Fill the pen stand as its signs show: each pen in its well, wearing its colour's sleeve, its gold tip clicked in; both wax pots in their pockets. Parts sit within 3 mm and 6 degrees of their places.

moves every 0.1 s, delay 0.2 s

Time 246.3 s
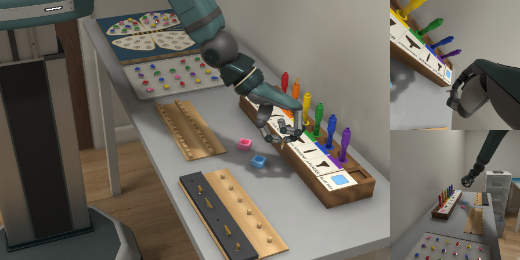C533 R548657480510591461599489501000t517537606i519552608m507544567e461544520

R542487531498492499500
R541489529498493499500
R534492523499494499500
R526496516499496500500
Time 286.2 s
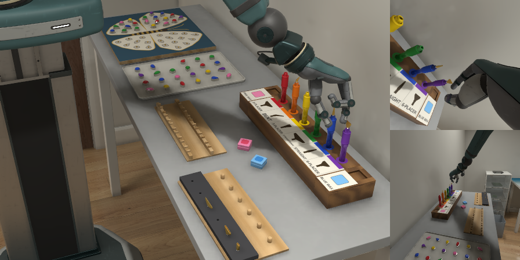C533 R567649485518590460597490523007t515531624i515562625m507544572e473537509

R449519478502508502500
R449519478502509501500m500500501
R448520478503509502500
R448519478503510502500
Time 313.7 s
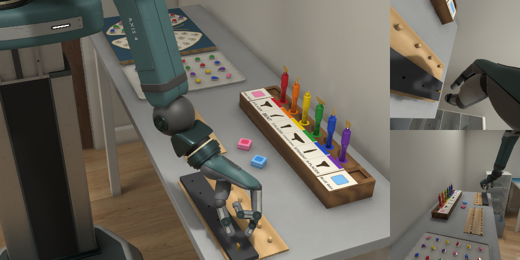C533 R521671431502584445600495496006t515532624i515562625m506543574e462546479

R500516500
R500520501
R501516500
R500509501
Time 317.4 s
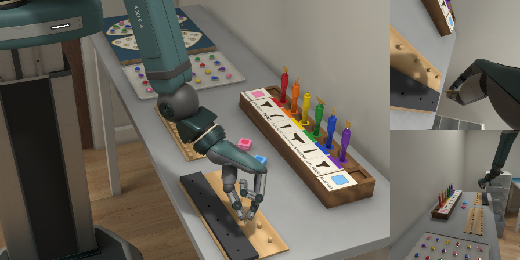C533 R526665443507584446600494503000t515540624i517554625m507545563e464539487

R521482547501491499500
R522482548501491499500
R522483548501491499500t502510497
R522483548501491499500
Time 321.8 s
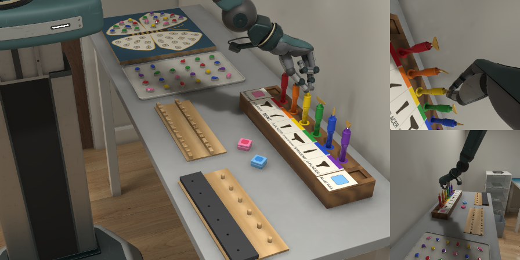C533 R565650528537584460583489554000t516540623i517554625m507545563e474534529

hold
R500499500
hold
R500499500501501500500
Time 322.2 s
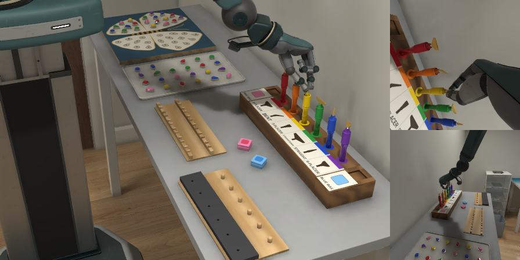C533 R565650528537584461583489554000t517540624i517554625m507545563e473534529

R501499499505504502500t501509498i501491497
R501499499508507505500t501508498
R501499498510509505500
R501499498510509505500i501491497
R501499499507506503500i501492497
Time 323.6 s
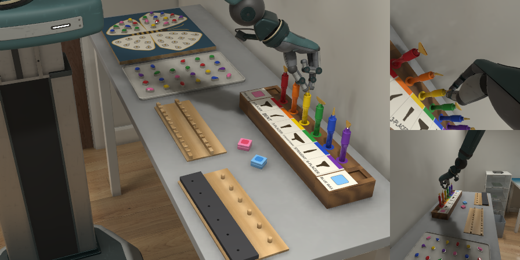C533 R565650527525592470591489540000t516540624i516554625m507545563e473533528

Rt500496500i499504500
Rt500489500i499511500m500500502
Rt499482500i499519500m500497504
Ri499515500m500499507
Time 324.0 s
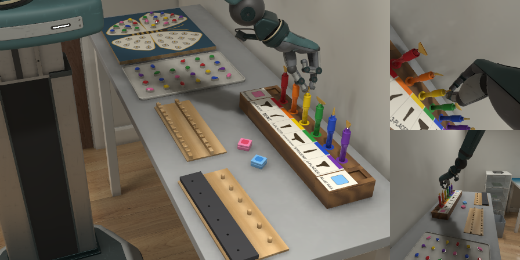C533 R565650527525592470591489540002t516535624i516559625m507545563e473533528

Rm500500504
Rt500496500m500501506
Rm500500505
hold
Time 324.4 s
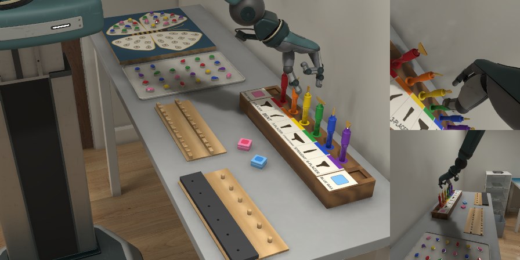C533 R565650527525592470591489540023t515520624i515574626m507543569e473533528

hold
R499493500
R497482499501501500500
R489479496504505501500
R477487492508510502500
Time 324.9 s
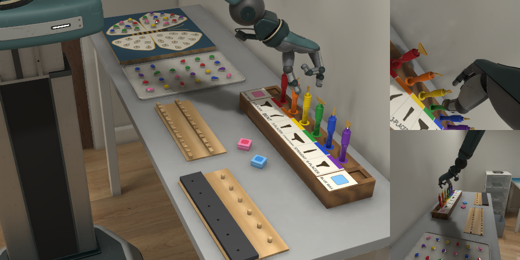C533 R565649527525592470591489540025t515519624i515574626m507543574e473533528

R469500490511513503500
R468512490513515504500
R470522490513515504500
R472529490512515504500
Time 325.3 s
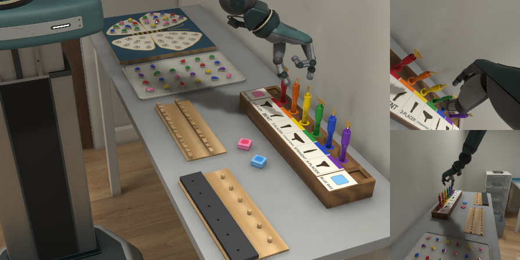C533 R556644525519595477595487528025t515519624i515574626m507543574e468525526

R472534490512515503500
R472535491512515503500
R471535491511515503500
R472533490511515503500
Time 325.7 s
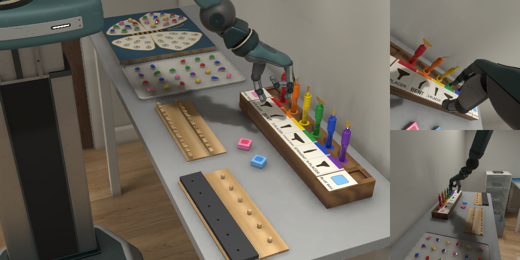C533 R543657521510599493600490501025t515519624i515574626m507543574e471529523

R475529491510514502500
R480523493508511502500
R487515495505507501500
hold
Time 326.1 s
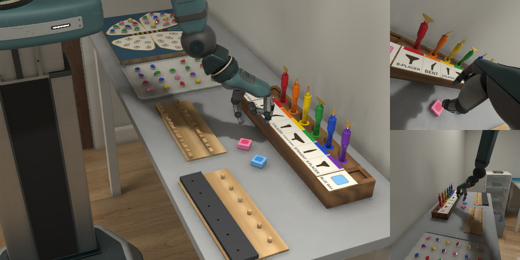C533 R533669519506600505598495482025t515519624i515574626m507543574e473534520

R498501499
hold
hold
R500507499
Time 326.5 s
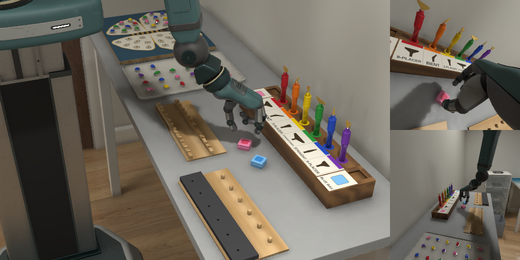C533 R529673518506599509597497475025t515519624i515574626m507543574e474537519

R500513499
R500517500
R500516500
R499515500
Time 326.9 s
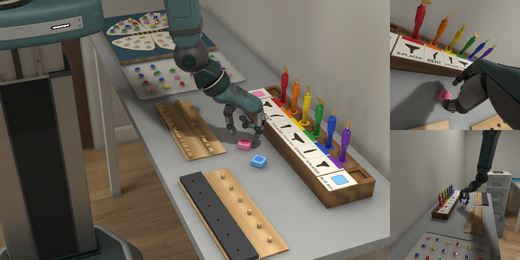C533 R529677517506599509597497475025t515519624i515574626m507543574e476541518

R500512499500500500500
R500507499
R500502500
hold
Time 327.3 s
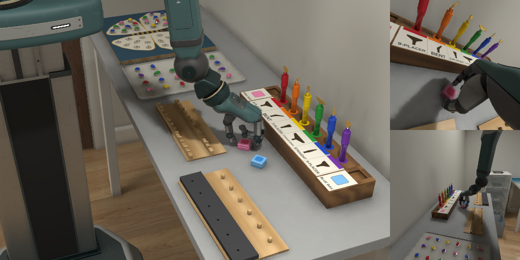C533 R529682517506599509597497475025t515519624i515574626m507543574e477545518

hold
Rt500505500i500494500
hold
Ri500494500
Rt500504500i500494500
Ri501494500
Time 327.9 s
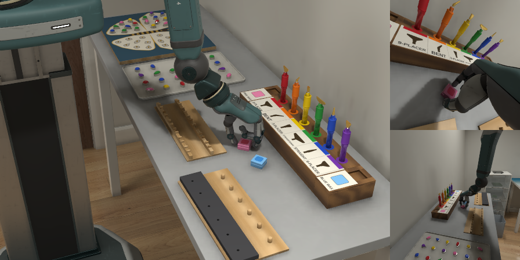C533 R529682517506599509597497475019t515522624i515570626m507543574e478545518

Rt500503500i501494500
Ri501495498
Rt500508498i501491497m500500498
R500499500t501513497i501488496m500500497
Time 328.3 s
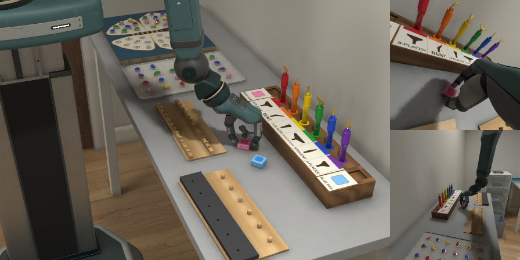C533 R529682517506599509597497475015t515524624i515565626m507543574e478545518

R500489500t501514497m500500497
R499478503i502488497m500500497
R497471516500497500500m500500497
R495470531500493500500m500500497
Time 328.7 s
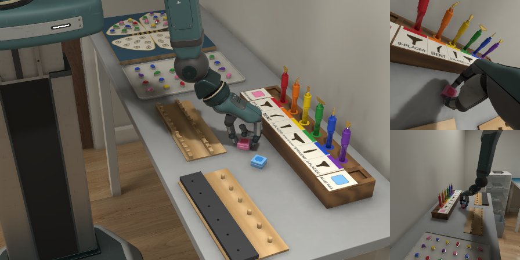C533 R529681517506599509597497475014t515525624i515564625m507543571e477544518

R494475543500491501500
R493479548500490501500m500500497
R493482550500489500500
R492483548500489500500m500500497
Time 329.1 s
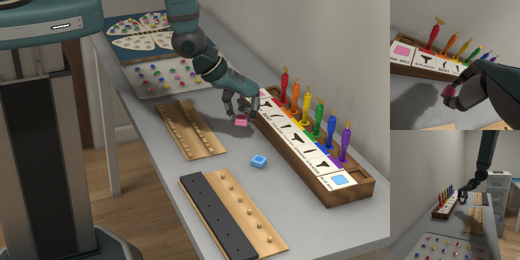C533 R527668531504599510599497485014t515525624i516564625m507543568e472531528

R494486540500492500500
R496490529501494500500
R498495516t502513497m500501498
R499498507
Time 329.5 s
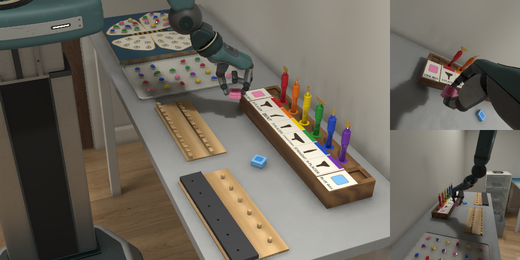C533 R524662548503599510600497498014t515525624i516564625m507543564e468526537

hold
hold
hold
B507500503
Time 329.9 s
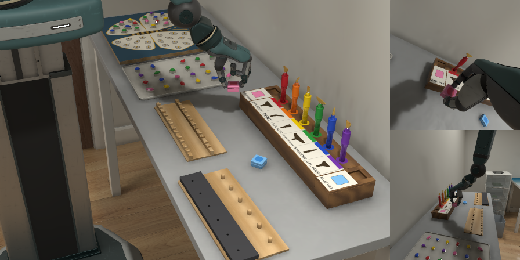C533 R524661550503599511600497500014t516525624i516564625m507544563e468525537

B519500509
B533500516
B545501522
B554501527
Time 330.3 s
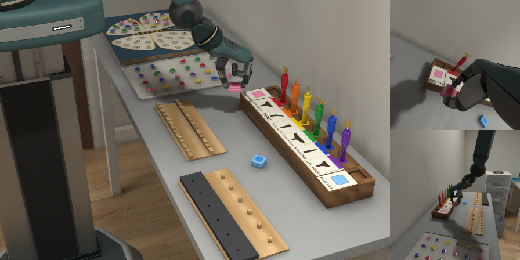C533 R526661547503599511600497502014t516525624i516564625m507544563e471525533

B561502530
R500500500 B565502531
B566502531
B563502529
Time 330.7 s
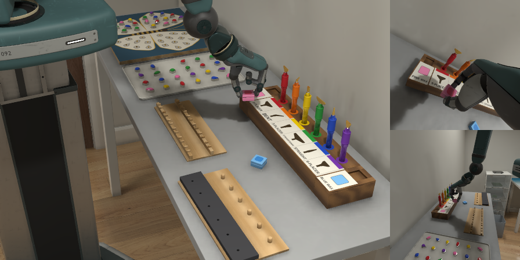C533 R533661538502599511599497510014t516525624i516564625m507544563e478525521

B557502527
B548501523
B538501517
B525501512
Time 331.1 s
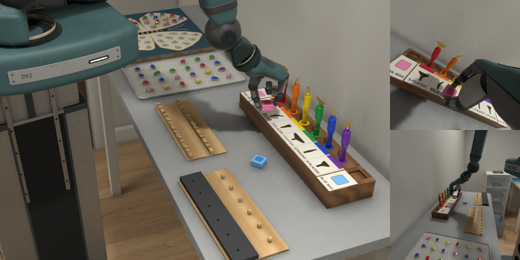C533 R543661526501599511598497518014t516525624i516564625m507544563e489525505

B512500505
R499499501
hold
hold
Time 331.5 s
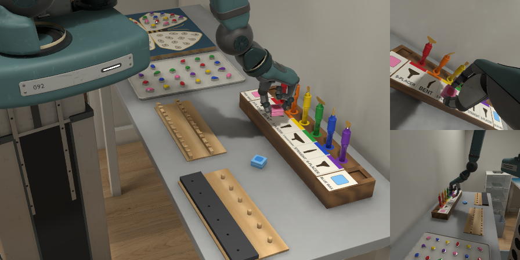C533 R547661522501599511598497521014t516525624i516564625m507544563e495525498

hold
hold
hold
R496500511500497500500
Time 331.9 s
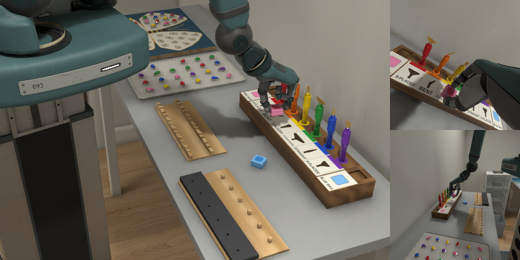C533 R547661522501599511598497521014t516525624i516564625m507544563e495525498

R492500523500495500500
R488499537500492500500
R486499546500490501500
R486498552500488501500
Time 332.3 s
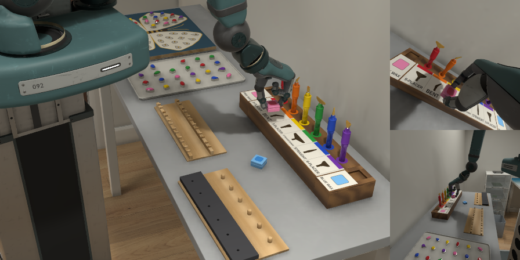C533 R545661528500599511597497525014t516525624i516564625m507544563e494525500

R487498553500488501500
R492498554500489500500
R499500553500491500500
R513507544500495501500
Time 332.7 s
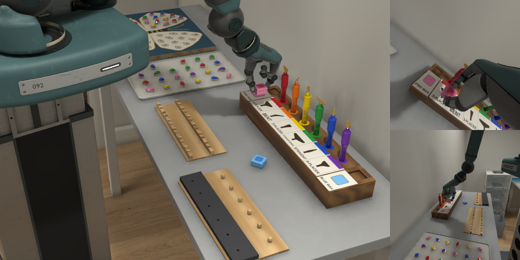C533 R540660549498599510591498541014t516525624i516564625m507544563e490526510

R526514532t502514497m500501500
R528516517
R523513506500502500500
R513507500
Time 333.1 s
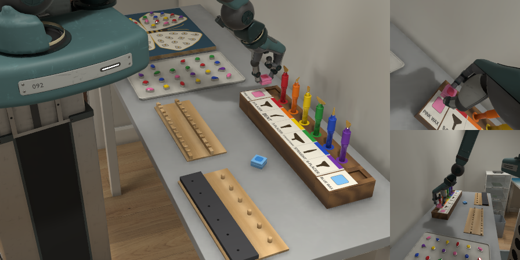C533 R546664565496599509588499547014t516526624i516564626m507545562e490533518

R505502499
hold
hold
hold
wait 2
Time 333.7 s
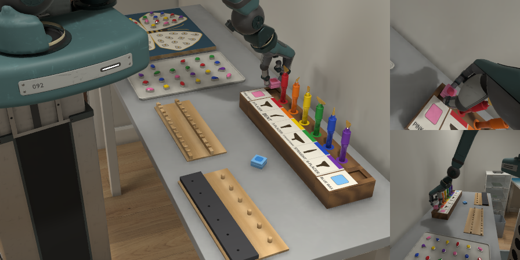C533 R551666566496599510589499545014t516526624i516564626m507545563e493539519

R500500499
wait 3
R499504500501500499500
R499509499
R499510499
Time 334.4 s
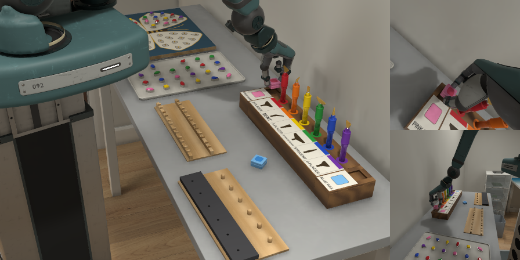C533 R551667565496599510589499545014t516526624i516564626m507545563e493539519

R500507499
R500506500
R500505500
R500503500
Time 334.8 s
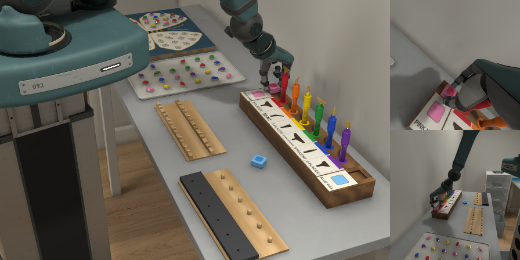C533 R551670565497599510589498545014t516526624i516564626m507545563e494541519

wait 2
Rt501507498i501494498
Rt500499500i500499500
Rt500498500i500502500
Rt500496500i500504500
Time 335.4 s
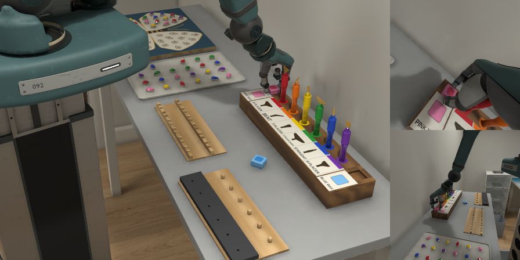C533 R551671565497599510589498545015t516526624i516565626m507545563e494543519

Rt500492500i500509500m500499503
Rt499492500m500499506
Rt499493500
Ri500501500m499500506
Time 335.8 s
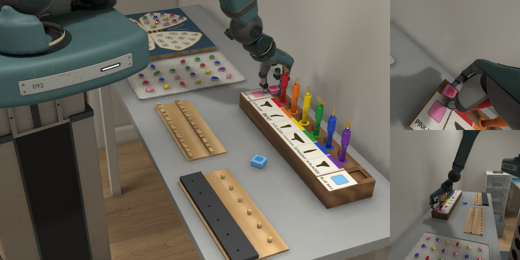C533 R551671565497599510589498545021t516521624i516570626m507545563e494543519

R500494500t499497500m499500505
R500484500t499499500m500499505
R500476500498497498500t500503500
R499475500495492496500t500505500
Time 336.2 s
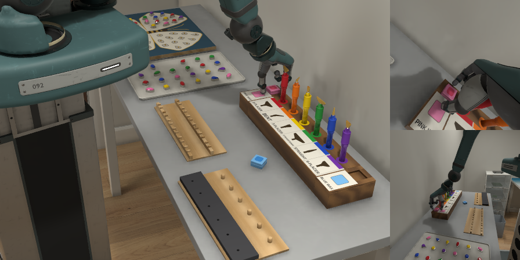C533 R551671565497599510589498545030t515515624i516575626m506544571e494542519

R499478501494490496500
R499484501494491496500
R499491501496494497500
R499496500498497499500
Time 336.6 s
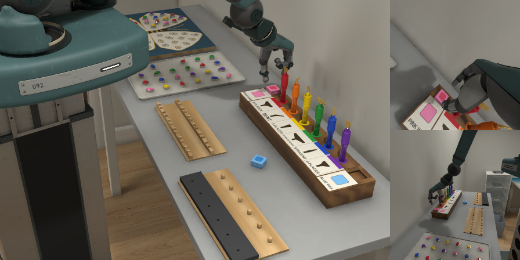C533 R551661565500600505585497553026t515518624i516575626m507543574e491534518

hold
hold
hold
B498500499
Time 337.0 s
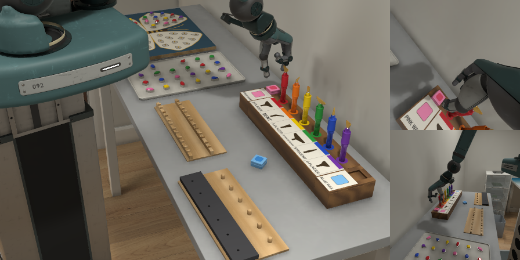C533 R551659565503600502582497558025t515519624i516575626m507543574e490532517

R500500500 B492500496
B484500491
B475500486
B466501482
B458501478
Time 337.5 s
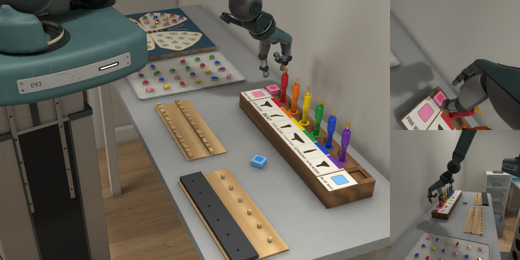C533 R550659566502600502582497557025t515519624i516575626m507543574e488532519

R500500500 B451501475
B445501473
B439502469
B435502466
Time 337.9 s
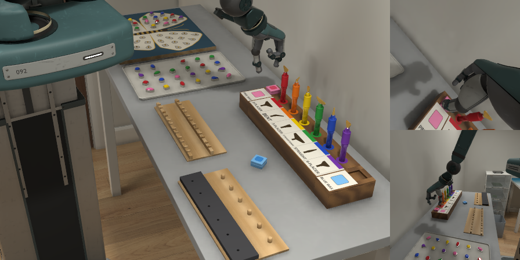C533 R545659574503600502586497551025t515519624i516575626m507543574e479533533

B431502465
R500500500 B428502465
B426503463
B426503462
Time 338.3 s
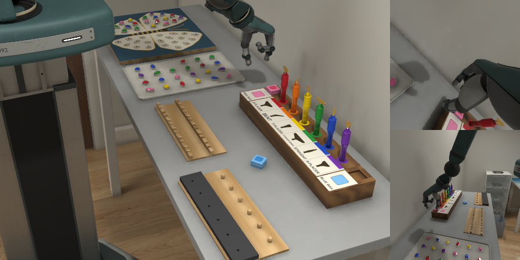C533 R540659583503600501590497544025t515519624i516575626m507543574e472533546

B427503464
B428503466
B431502466
B436502469
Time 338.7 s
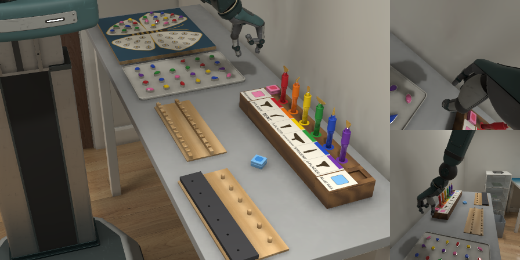C533 R535659596503600501594497533025t515519624i516575626m507543574e463533567

B440502470
B446502473
B452501477
B461501481
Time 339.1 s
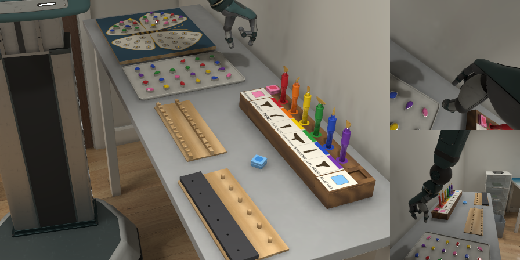C533 R531659608503600500597497524025t515519624i516575626m507543574e457533586

B468501484
R500500500 B476501488
B485501494
hold
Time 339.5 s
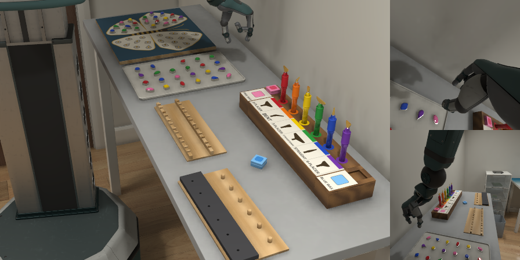C533 R529659616503600500598497518025t515519624i516575626m507543574e454533598

hold
hold
hold
hold
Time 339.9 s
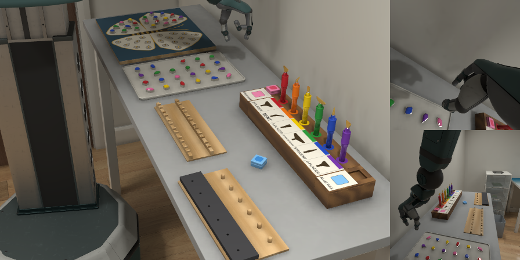C533 R529659619503600500598497518025t515519624i516575626m507543574e454533602

hold
hold
R500501487500502500500 B500500500
R501503473500505500500
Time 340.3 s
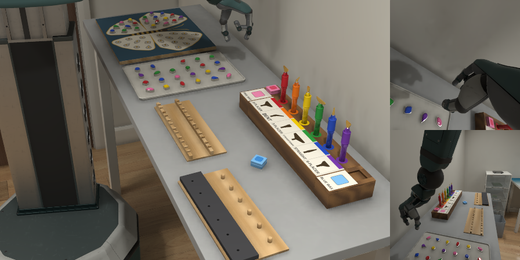C533 R529659618503600500598497517025t515519624i516575626m507543574e454533601

R502505458500508500500
R502506448500510500500
R502506443500511500500
R502506442500511500500
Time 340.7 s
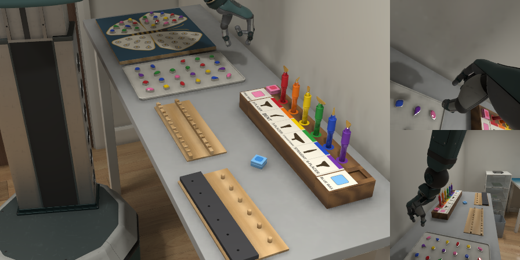C533 R530660609503600500599497511025t515519624i516575626m507543574e454533597

R502507442500511500500
R503507441500510500500
R503506441499510500500
R502506441499510500500
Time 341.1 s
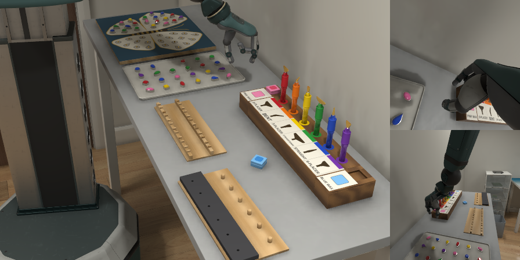C533 R531663586503600500600497495025t515519624i516575626m507543574e456535585

R502506441500510500500
R502506441500510500500
R501507441500510499500
R501506441500510499500
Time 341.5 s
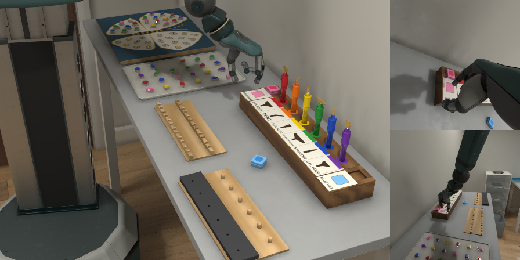C533 R533666559502600500598498479025t515519624i516575626m507543574e456540570

R501506442500509500500
R502506442500509500500
R502507441500509500500
R501506442499509500500
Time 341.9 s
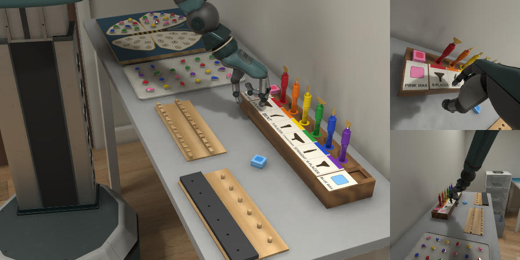C533 R534669536502600499594498465025t515519624i516575626m507543574e455547559

R501506442499508499500
R501506444499508499500
R501505453500506500500
R501503466500504500500
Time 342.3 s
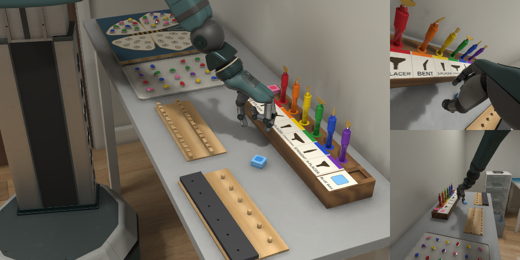C533 R535671512503600499589497454025t515519624i516575626m507543574e453556549

R500501482
R499500493499501499500
hold
hold
